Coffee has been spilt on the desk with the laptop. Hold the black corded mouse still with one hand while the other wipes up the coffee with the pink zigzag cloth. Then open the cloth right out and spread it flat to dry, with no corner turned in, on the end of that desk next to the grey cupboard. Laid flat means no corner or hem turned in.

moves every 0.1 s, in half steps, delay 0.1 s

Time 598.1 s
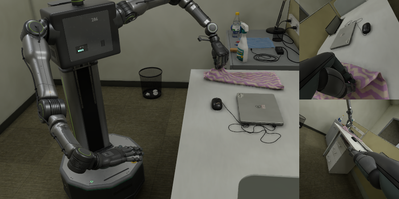C529 R456723494522596520570471565032t566623589i531666621m505679624r480666623l456637612e384665530 L599703710499600503460497592000t518454649i526438650m505439649r485443645l467440630e535594763

L471452449505546502500
L469460448507546501500
L467468445505546502500
L467476445507546501500
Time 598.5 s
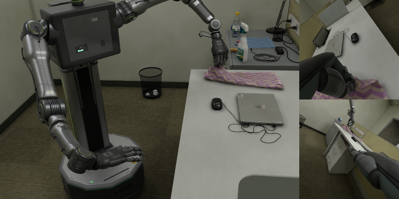C529 R456723494522596520570471565032t566623589i531666621m505679624r480666623l456637612e384666530 L595696702499600506485494599000t518454649i526438650m505439649r485443645l467440630e539587757

L467484445507546501500
L467490445506546499500
L468498442506544499500
L470504441508544499500
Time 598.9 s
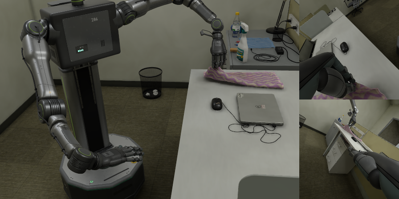C529 R456723494522596520570471565032t566623589i531666621m505679624r480666623l456637612e384666530 L591693692501599510512490599000t518454649i526438650m505439649r485443645l467440630e541594757

L471512443509544496500
L472518445509546496500
L473522448509546496500
L474526450507546497500
